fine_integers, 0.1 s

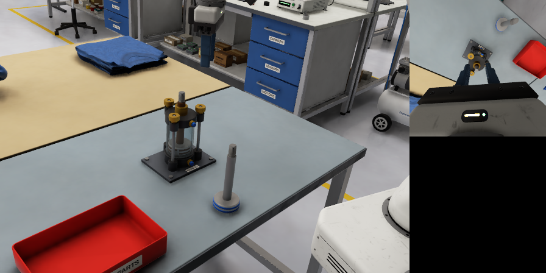R 477 321 301, -1 -1 -100, -80 59 0, 35. Camera -327 716 611, 77 -39 -50, -41 -91 7
47692,32122,30076,14106,-27966,86,3537

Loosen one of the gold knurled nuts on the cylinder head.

47744,32828,29252,13063,-28477,5,3536
